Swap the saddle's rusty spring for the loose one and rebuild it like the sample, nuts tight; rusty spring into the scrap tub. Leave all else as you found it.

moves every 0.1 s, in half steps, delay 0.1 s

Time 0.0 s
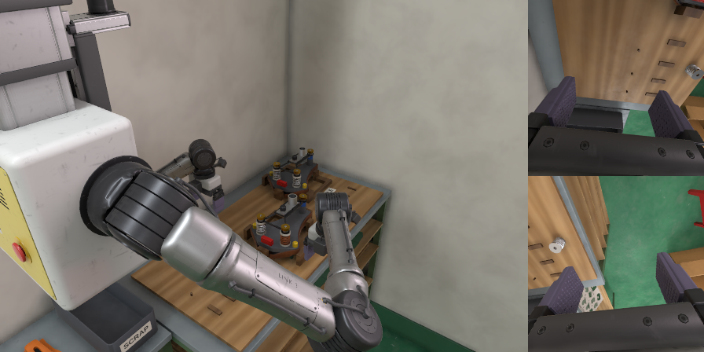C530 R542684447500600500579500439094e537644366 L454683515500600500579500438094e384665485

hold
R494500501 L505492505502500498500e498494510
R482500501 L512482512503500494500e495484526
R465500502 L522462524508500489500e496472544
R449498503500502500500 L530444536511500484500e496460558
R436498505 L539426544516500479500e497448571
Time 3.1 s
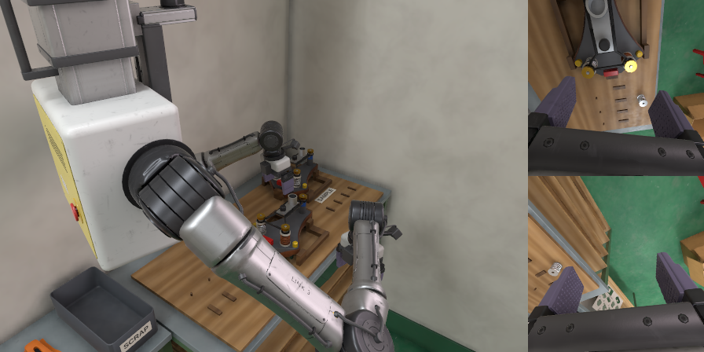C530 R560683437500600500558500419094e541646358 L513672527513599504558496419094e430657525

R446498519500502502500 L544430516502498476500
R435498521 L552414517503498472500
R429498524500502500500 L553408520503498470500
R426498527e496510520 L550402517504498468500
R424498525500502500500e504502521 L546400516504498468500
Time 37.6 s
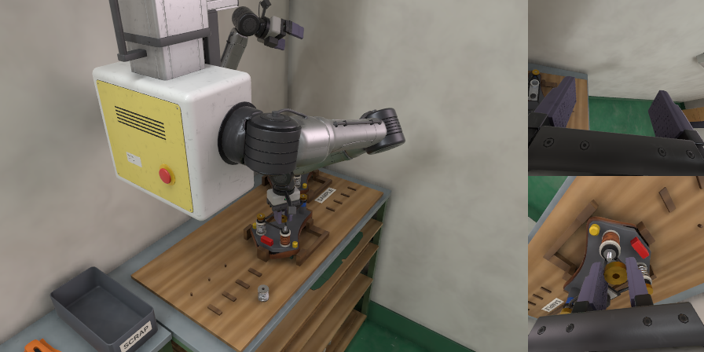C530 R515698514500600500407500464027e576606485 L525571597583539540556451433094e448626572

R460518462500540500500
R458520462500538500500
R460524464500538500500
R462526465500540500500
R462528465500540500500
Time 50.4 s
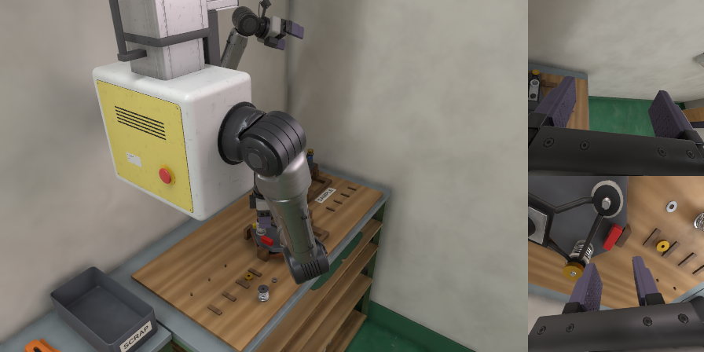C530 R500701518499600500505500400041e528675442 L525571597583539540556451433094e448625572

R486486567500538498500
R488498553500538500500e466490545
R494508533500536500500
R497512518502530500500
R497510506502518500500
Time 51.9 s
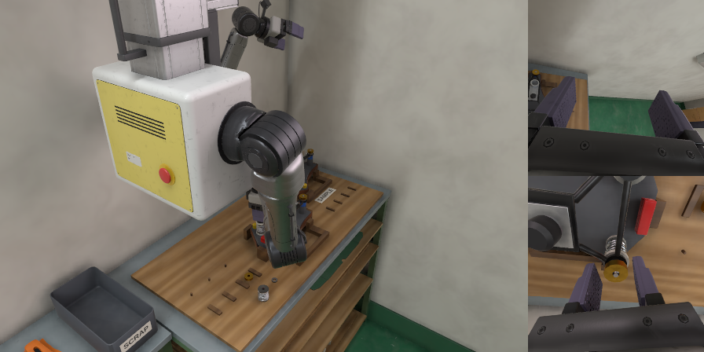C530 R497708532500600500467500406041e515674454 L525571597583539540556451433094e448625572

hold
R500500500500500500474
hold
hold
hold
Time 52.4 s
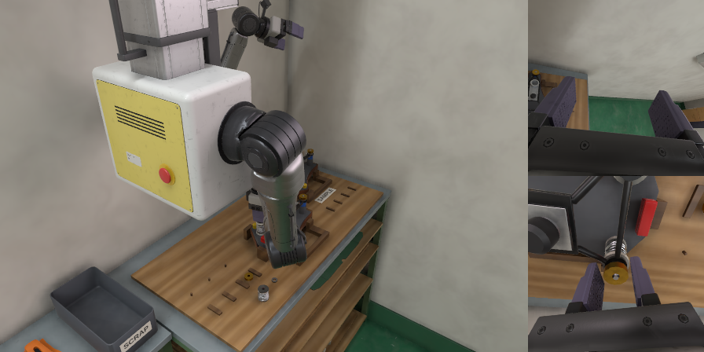C530 R497708532500600500467500406032e515674453 L525571597583539540556451433094e448625572

hold
hold
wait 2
R500500500500454500500
R500500500500408500500e562486517
R500500500500386500500
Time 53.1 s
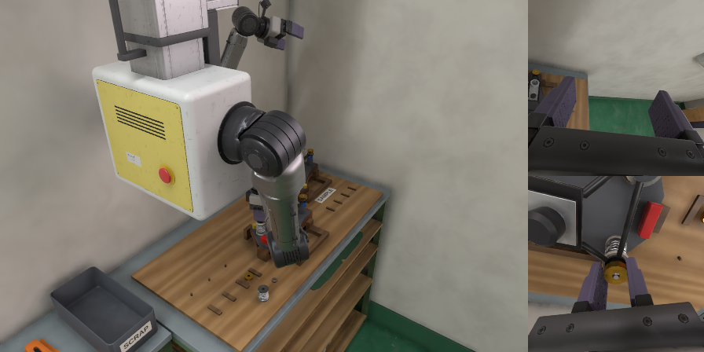C530 R497708532500600500487500401027e517673454 L525571597583539540556451433094e448625572

R500498500500384500500
R500500500500384498500e568472527
R500500500500384498500
R502500500500384500500
R500500500500384500500
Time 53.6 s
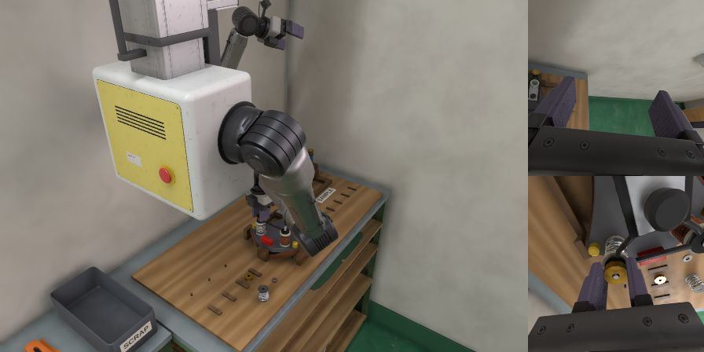C530 R497708532500600500578500437027e535667460 L525571597583539540556451433094e448625572

R500500500500384500500
R500500500500384500500
R500500500500384500500
R502500500500384500500e542458536
R502500500500384500500
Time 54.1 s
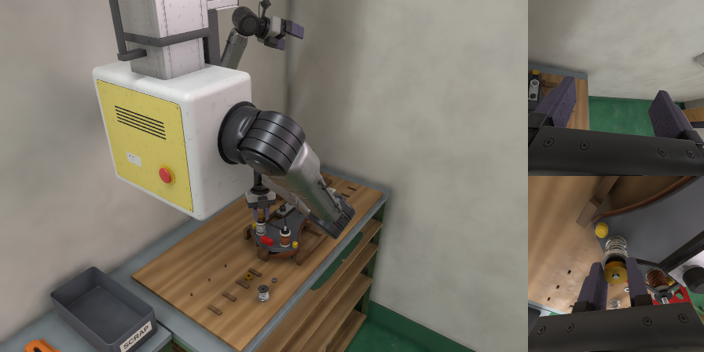C530 R497708532500600500594500534027e546658467 L525571597583539540556451433094e448625572

R502500500500384500500
R500500500500384500500
R502500500500384500500
R502500500500384500500
R502500500500384500500
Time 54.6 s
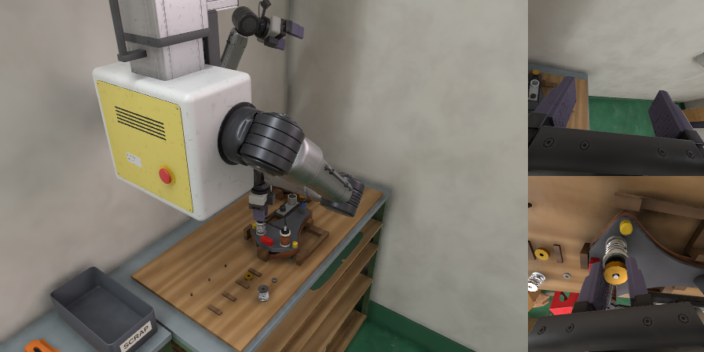C530 R497708532500600500529500596027e554648476 L525571597583539540556451433094e448625572

R502500500502384500500
R502500500502384498500e512454533
R502500500502384498500
R502500500500384500500
R502498500500384500500
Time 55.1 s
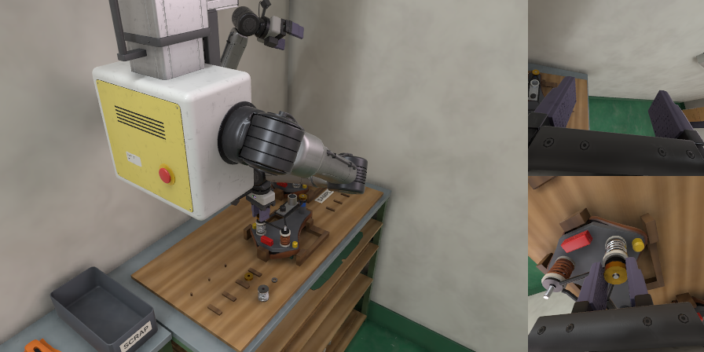C530 R497708532500600500426500567027e558637484 L525571597583539540556451433094e448625572

R502498500500384500500
R500500500502384498500
R500500500502384498500
R502500500500384500500
R502500500500392500510
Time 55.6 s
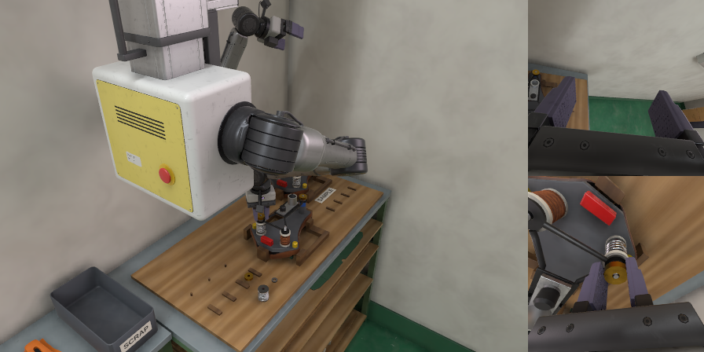C530 R497708532500600500404500471027e558627491 L525571597583539540556451433094e448625572

R502500500500430500509
R502500500500472500500
hold
R498498502500500500500
hold
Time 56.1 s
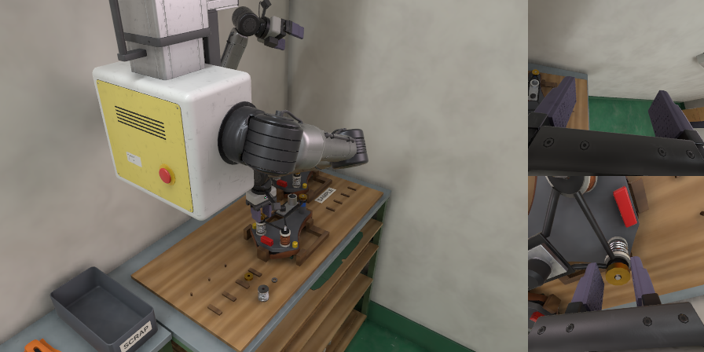C530 R497708532500600500424500435037e558623494 L525571597583539540556451433094e448625572

R498500500500508500500
R498500500500546500500
R498500500500588500500
R500500500500610500500
R500500498500614500500e504532476
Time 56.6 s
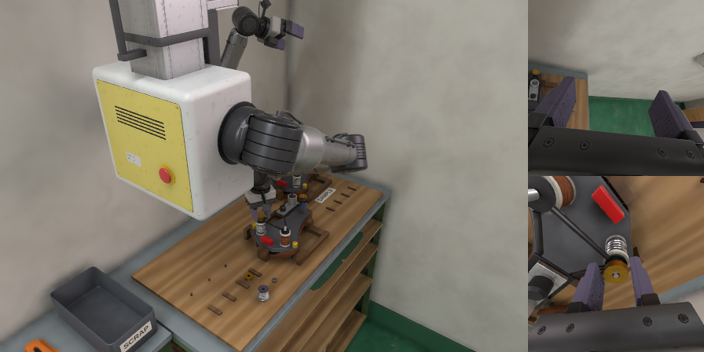C530 R497708532500600500404500470036e558625492 L525571597583539540556451433094e448625572

R500500500500616500500
R500500500500616500500
R500502500500616500500
R500502500500616500500
R500500500500616500500
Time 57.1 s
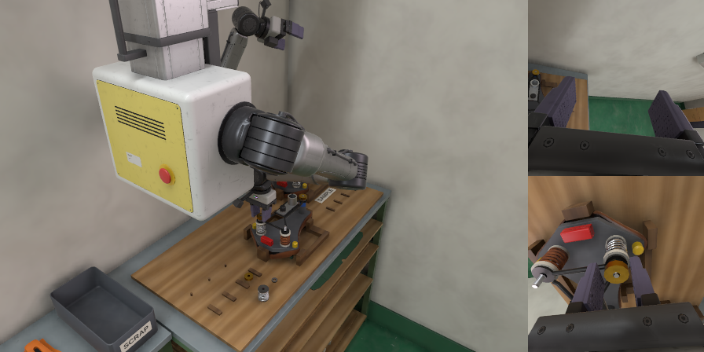C530 R497708532499600500425500566036e558635485 L525571597583539540556451433094e448625572

R500500500500616500500
R500500500500616500500
R500502500498616500500
R500500500498616500500
R500500500500616500500e480536474
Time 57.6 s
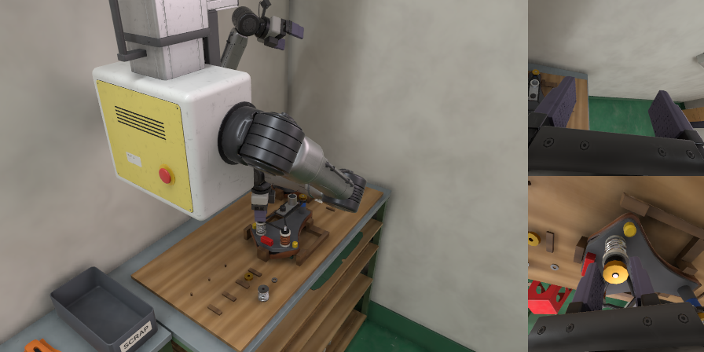C530 R497708532500600500519500598036e555646477 L525571597583539540556451433094e448625572

R498500500500614498500
R500500500500614500500
R498500500500616500500
R500502500500616500500
R498502500500616500500
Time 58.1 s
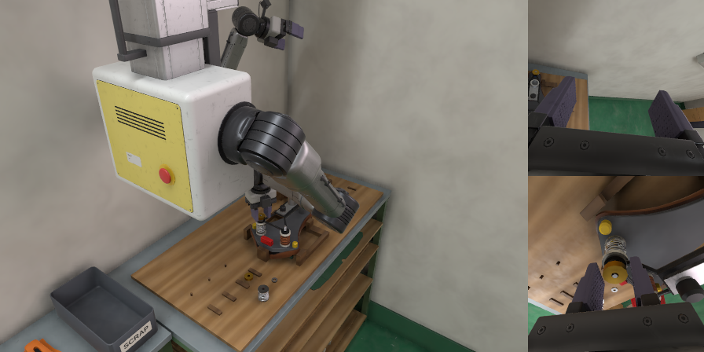C530 R497708532500600500594500535036e549656470 L525571597583539540556451433094e448625572

R500500500500616500500
R500500498500616500500e458534472
R500500500500614500500
R500500500500614498500
R500500500500616498500
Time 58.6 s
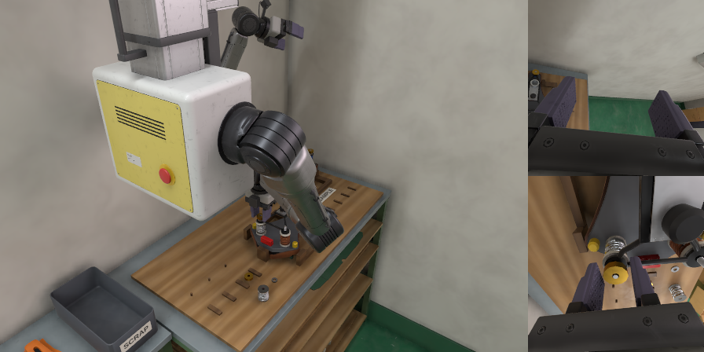C530 R497708532500600500579500438036e538665462 L525571597583539540556451433094e448625572

R498500500500616500500
R500500500500616500500e439524477
R500500500500616500500
R500500500500608498500
R498500500500570500500
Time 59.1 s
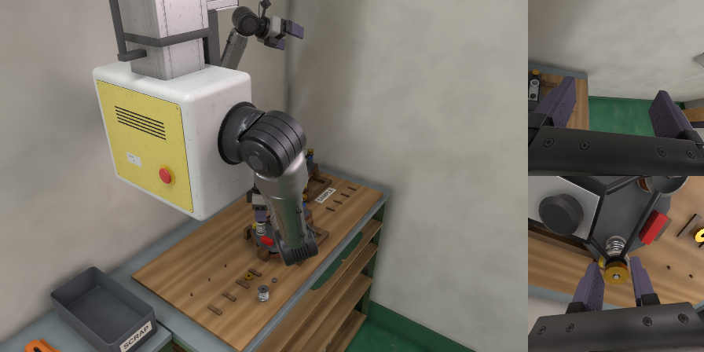C530 R497708532500600500487500401036e522672455 L525571597583539540556451433094e448625572

hold
hold
R502500500500498498480
hold
R500500500500500500500
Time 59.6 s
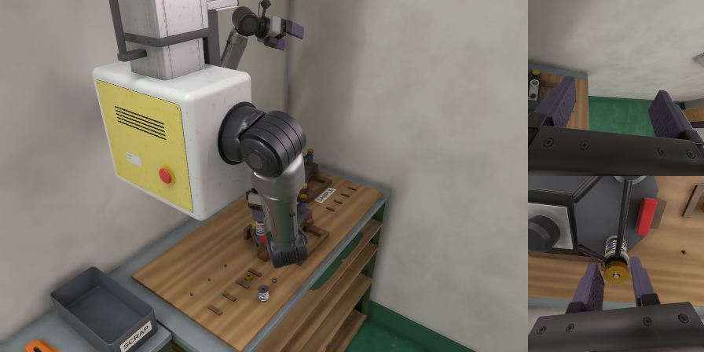C530 R497708532500600500467500406036e516674454 L525571597583539540556451433094e448625572

hold
hold
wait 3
R500500500500454500500e535492508
R500500500500408500500
R500500500500386500500
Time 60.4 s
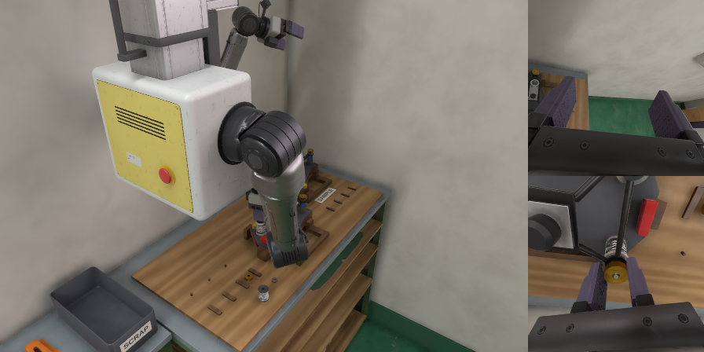C530 R497708532500600500477500403028e518673454 L525571597583539540556451433094e448625572

R500500500500384500500
R500500500500384500500e568472527
R500500500500384500500
R500500500500384500500
R500500500500384500500
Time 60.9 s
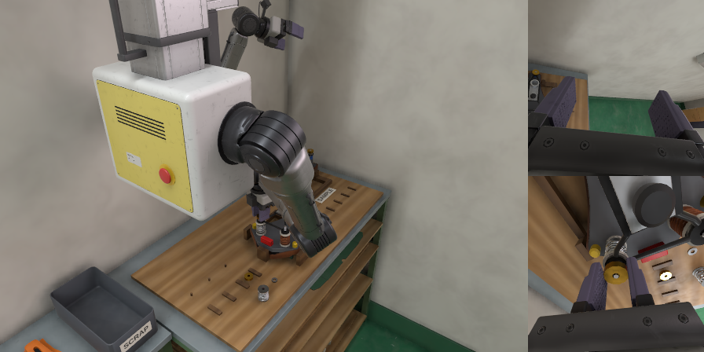C530 R497708532500600500571500429028e535667460 L525571597583539540556451433094e448626572

R500500500500384500500
R500500500500384500500e549460533
R502500500500384500500
R502500500500384500500
R502500500500384500500
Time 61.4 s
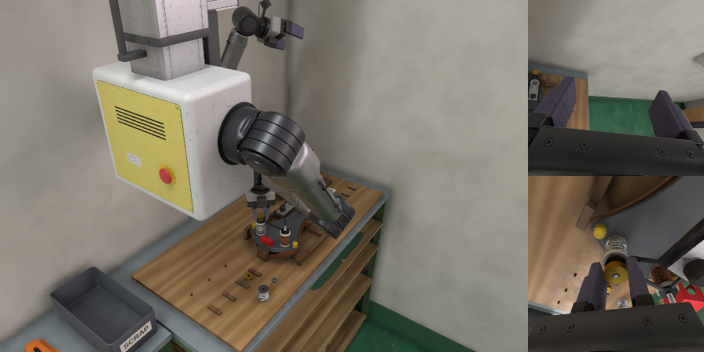C530 R497708532500600500597500524028e547658468 L525571597583539540556451433094e448626572

R502500500500384500500
R502500500500384500500
R502500500500384500500
R502500500502384498500e520454534
R502500500502384498500
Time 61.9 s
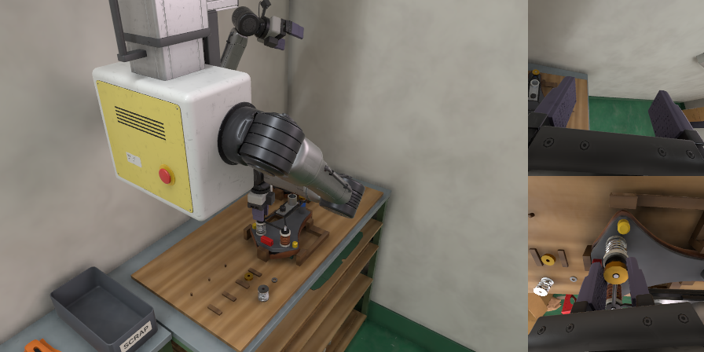C530 R497708532499600500539501592028e554648476 L525571597583539540556451433094e448626572

R502500500500384500500
R502500500500384500500
R502500500500384500500
R500500500500384498500
R500500500500384500500
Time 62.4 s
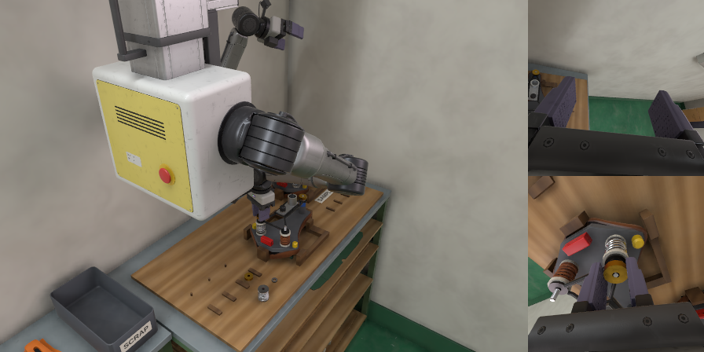C530 R497708532500600500433500574027e558637484 L525571597583539540556451433094e448625572

R500500500500384500500
R500500498500384500500
R500500498500384500500
R500500498500384500500
R502500498500392500510e495460528
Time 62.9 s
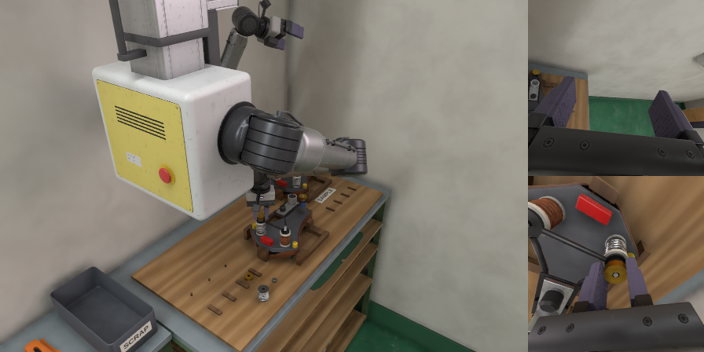C530 R497708532500600500400500491027e558627491 L525571597583539540556451433094e448625572

R502500498500430500509
R502500498500472500500
hold
R500500502502508500500
R498500502502546500500
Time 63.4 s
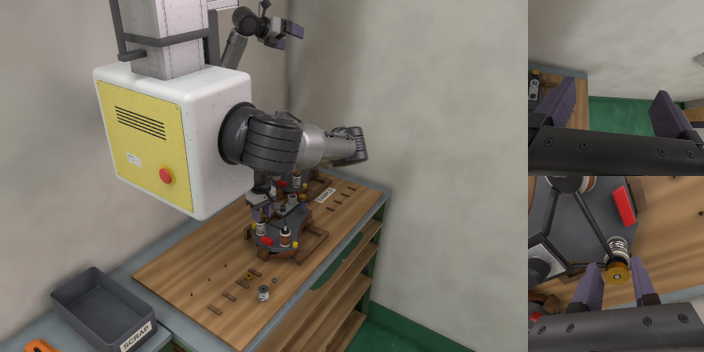C530 R497708532500600500424500435036e558621495 L525571597583539540556451433094e448625572

R498500500500586500500
R498500500498610500500
R500500500500616500500
R500500500500616500500
R500500500500616500500
